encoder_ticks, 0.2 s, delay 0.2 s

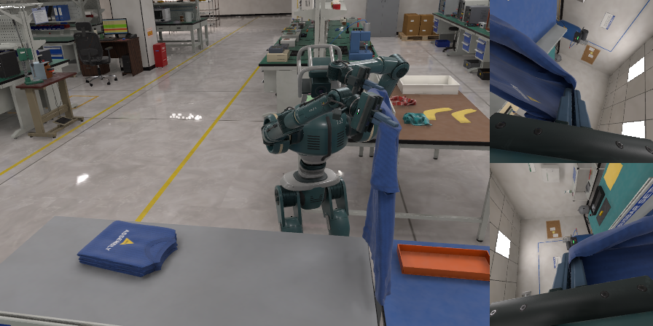R joints 117 6 -80 24 88 -41 -98, 768 -105 1476, 93 32 -19, -12 -22 -97, 3. L joints 156 13 -97 99 76 -107 13, 411 64 1477, 90 40 -19, 10 24 97, 2. Torso joints 444. Base. Camera 1736 -753 1875, -89 21 -41, 24 97 -4
3382,2117,1143,2320,3044,1583,932,3,3822,2191,947,3179,2915,836,2200,2,444,0,0,2048

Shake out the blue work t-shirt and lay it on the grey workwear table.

3379,2138,1133,2359,3031,1584,954,0,3820,2188,950,3180,2920,832,2206,0,444,0,0,2048
